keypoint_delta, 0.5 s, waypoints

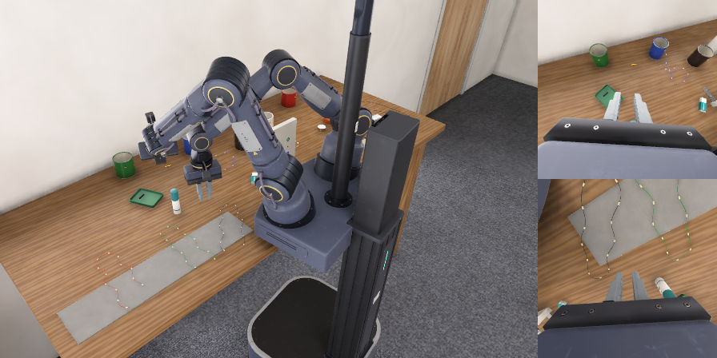R -201 915 1106, 0 100 -2, -93 -1 -38, 17. L -344 792 1160, -21 71 67, 95 0 30, 23. Base. Camera 1011, 1 61 80, 100 -1 0

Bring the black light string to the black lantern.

R500501500 L500500500500500500500500500 B467503485
